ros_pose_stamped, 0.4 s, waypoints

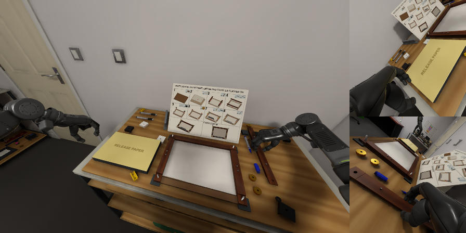R 532 -450 30, 2 9 -100, 23 97 9, 25, tips 15 27 124, 24 67 125, 6 67 125, -10 40 59, -21 40 54. L 522 397 136, 0 0 -100, -79 61 0, 40, tips 15 -19 124, 24 -74 126, 7 -74 126, -10 -40 66, -21 -39 60. Base. Head 0 30. Camera 136 0 530, 81 0 -59, 0 -100 0
right_pose: {position: {x: 0.5322, y: -0.4500, z: 0.0301}, orientation: {x: 0.117, y: 0.992, z: 0.046, w: 0.005}}
right_gripper: {position: 0.0248}
right_thumb: {thumb_x: 0.0152, thumb_y: 0.0271, thumb_z: 0.1241}
right_index: {index_x: 0.0237, index_y: 0.0668, index_z: 0.1251}
right_middle: {middle_x: 0.0064, middle_y: 0.0669, middle_z: 0.1251}
right_ring: {ring_x: -0.0096, ring_y: 0.0402, ring_z: 0.0594}
right_little: {little_x: -0.0211, little_y: 0.0396, little_z: 0.0538}
left_pose: {position: {x: 0.5216, y: 0.3969, z: 0.1358}, orientation: {x: 0.440, y: -0.898, z: 0.000, w: 0.001}}
left_gripper: {position: 0.0399}
left_thumb: {thumb_x: 0.0148, thumb_y: -0.0194, thumb_z: 0.1243}
left_index: {index_x: 0.0237, index_y: -0.0743, index_z: 0.1255}
left_middle: {middle_x: 0.0066, middle_y: -0.0745, middle_z: 0.1256}
left_ring: {ring_x: -0.0097, ring_y: -0.0402, ring_z: 0.0661}
left_little: {little_x: -0.0210, little_y: -0.0391, little_z: 0.0596}
base: {forward: 0.0000, left: 0.0000, turn_left: 0.000}
head: {pan: -0.002, tilt: 0.523}

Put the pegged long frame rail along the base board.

right_pose: {position: {x: 0.5314, y: -0.4507, z: 0.0532}, orientation: {x: 0.113, y: 0.993, z: 0.046, w: 0.004}}
right_gripper: {position: 0.0108}
right_thumb: {thumb_x: 0.0151, thumb_y: 0.0335, thumb_z: 0.1222}
right_index: {index_x: 0.0235, index_y: 0.0628, index_z: 0.1242}
right_middle: {middle_x: 0.0064, middle_y: 0.0629, middle_z: 0.1241}
right_ring: {ring_x: -0.0105, ring_y: 0.0420, ring_z: 0.0569}
right_little: {little_x: -0.0213, little_y: 0.0413, little_z: 0.0516}
left_pose: {position: {x: 0.5215, y: 0.3971, z: 0.1357}, orientation: {x: 0.440, y: -0.898, z: 0.000, w: 0.001}}
left_gripper: {position: 0.0396}
left_thumb: {thumb_x: 0.0146, thumb_y: -0.0192, thumb_z: 0.1243}
left_index: {index_x: 0.0236, index_y: -0.0738, index_z: 0.1255}
left_middle: {middle_x: 0.0066, middle_y: -0.0747, middle_z: 0.1256}
left_ring: {ring_x: -0.0098, ring_y: -0.0402, ring_z: 0.0658}
left_little: {little_x: -0.0208, little_y: -0.0391, little_z: 0.0597}
head: {pan: -0.003, tilt: 0.522}
